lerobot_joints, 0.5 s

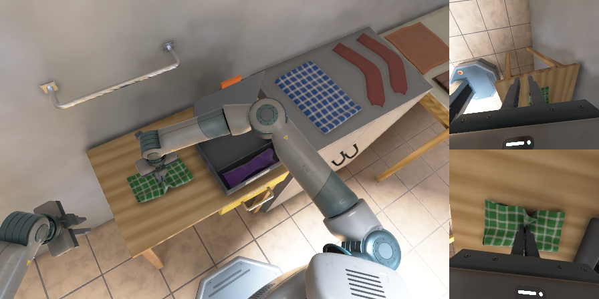R joints 101 -2 -112 75 -74 72 -108, 623 109 17, 0 0 -100, 1 -100 0, 4. L joints 126 70 -120 115 -75 73 -50, 543 382 141, 17 -21 -96, 98 0 17, 24. Torso joints 650. Base. Camera 200 199 1054, 35 -31 -89, -51 -85 9
{"right_j1.pos": 100.7, "right_j2.pos": -2.0, "right_j3.pos": -111.5, "right_j4.pos": 75.4, "right_j5.pos": -73.6, "right_j6.pos": 71.7, "right_j7.pos": -107.8, "right_grip.pos": 3, "left_j1.pos": 125.8, "left_j2.pos": 69.9, "left_j3.pos": -120.1, "left_j4.pos": 114.6, "left_j5.pos": -75.3, "left_j6.pos": 73.2, "left_j7.pos": -50.3, "left_grip.pos": 18, "t1.pos": 650.2, "forward.pos": 0.0, "left.pos": 0.0, "turn_left.pos": 0.0}

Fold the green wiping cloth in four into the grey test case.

{"right_j1.pos": 102.9, "right_j2.pos": -1.6, "right_j3.pos": -109.8, "right_j4.pos": 75.5, "right_j5.pos": -72.1, "right_j6.pos": 74.0, "right_j7.pos": -108.2, "right_grip.pos": 3, "left_j1.pos": 125.8, "left_j2.pos": 70.0, "left_j3.pos": -120.1, "left_j4.pos": 114.7, "left_j5.pos": -75.3, "left_j6.pos": 73.2, "left_j7.pos": -50.2, "left_grip.pos": 18, "t1.pos": 650.3, "forward.pos": 0.0, "left.pos": 0.0, "turn_left.pos": 0.0}
